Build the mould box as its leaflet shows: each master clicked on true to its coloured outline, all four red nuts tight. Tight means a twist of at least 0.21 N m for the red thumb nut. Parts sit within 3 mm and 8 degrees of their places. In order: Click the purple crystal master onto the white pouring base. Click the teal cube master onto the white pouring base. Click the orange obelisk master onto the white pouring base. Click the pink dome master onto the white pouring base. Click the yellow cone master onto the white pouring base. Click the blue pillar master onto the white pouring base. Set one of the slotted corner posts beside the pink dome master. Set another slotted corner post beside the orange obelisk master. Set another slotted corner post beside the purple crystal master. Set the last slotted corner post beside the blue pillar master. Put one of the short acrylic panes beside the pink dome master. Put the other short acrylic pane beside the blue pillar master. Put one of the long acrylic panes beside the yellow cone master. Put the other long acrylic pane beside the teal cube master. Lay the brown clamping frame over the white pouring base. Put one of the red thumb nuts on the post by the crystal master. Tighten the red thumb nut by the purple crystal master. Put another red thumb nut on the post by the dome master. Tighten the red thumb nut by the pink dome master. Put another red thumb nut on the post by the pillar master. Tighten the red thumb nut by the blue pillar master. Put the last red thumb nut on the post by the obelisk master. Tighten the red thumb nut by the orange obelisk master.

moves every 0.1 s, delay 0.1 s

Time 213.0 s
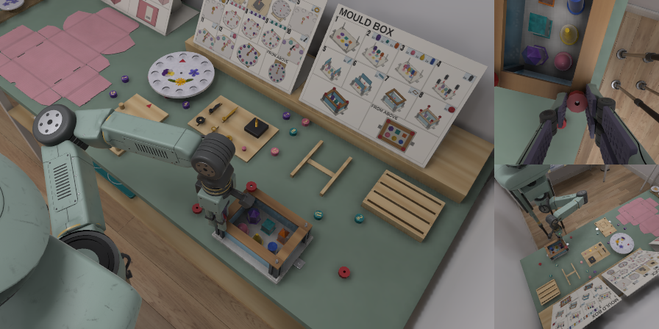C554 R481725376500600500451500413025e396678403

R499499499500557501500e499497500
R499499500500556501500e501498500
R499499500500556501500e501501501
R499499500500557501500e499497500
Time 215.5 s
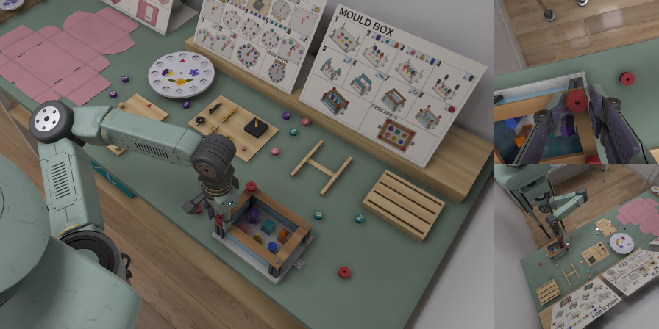C554 R481725375500600500430499571035e396672401

R500500500500447499500
R500500500500447500500
R500500500500446500500e498486495
R500500500500448499500e498495497
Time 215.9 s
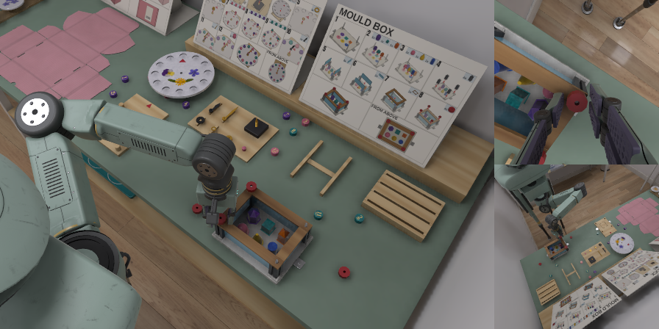C554 R481725375500600500400500500035e394662398

R500500500500448499500e498502500
R500500500500447500500e499500500
R500500500500447500500e500494498
R500500500500447500500e500498499
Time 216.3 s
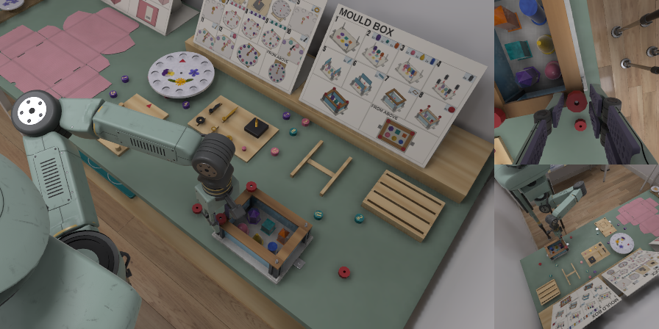C554 R481725375500600500429500430035e394661397

R500500500500447500500e499500500
R500500500500446500500e500503501
R500499500500448500500e499498499
R500500500500447500500e500500500
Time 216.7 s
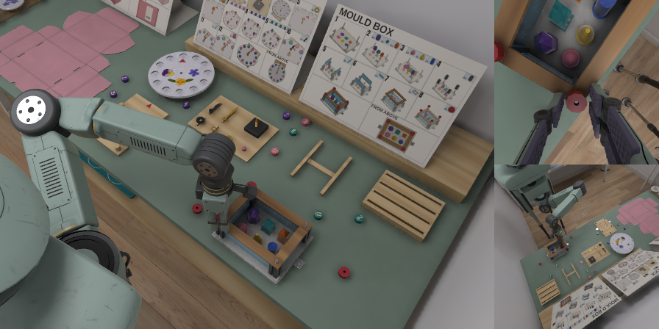C554 R481725375500600500500500400035e394660397

R500500500500447500500e500498499
R500500500500448500500e500500500
R500500500501447500500e500499500
R500500500501447500500e500502501
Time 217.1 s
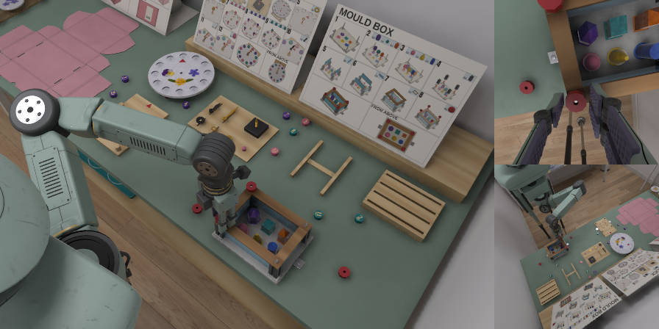C554 R481725375500600500571500429035e393660397

R500500500500447500500e500498499
R500500500500447500500e500502501
R500500500500447500500e500499500
R500500500500448500500e500502501
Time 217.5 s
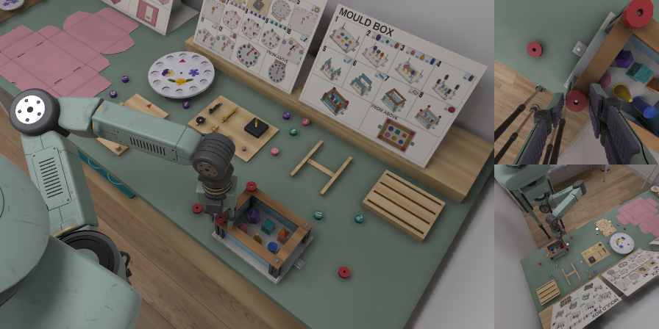C554 R481725375500600500600500500035e394660397

R500500500500447500500
R500500500500451500500e499484493
R500500500500468500500
R500500500500488500500
